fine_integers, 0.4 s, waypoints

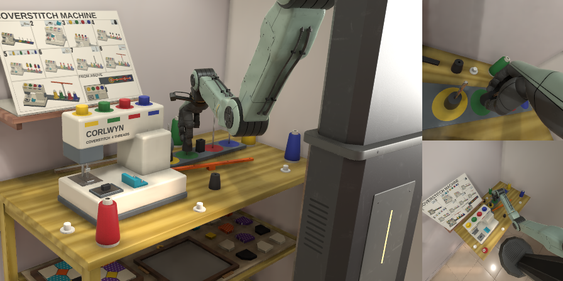R 735 -201 83, -2 1 -100, 92 -39 -2, 21, tips 18 34 149, 31 72 150, 8 76 150, -13 52 67. Base. Camera -598 759 615, 74 -60 -31, -61 -79 6
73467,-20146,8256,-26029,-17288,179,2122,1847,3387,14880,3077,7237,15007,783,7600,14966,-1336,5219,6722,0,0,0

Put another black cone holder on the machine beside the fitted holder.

73530,-20120,6294,-26069,-17307,135,626,2078,5051,14471,2920,6353,14726,757,6918,14692,-1335,5227,6724,-17,0,-1
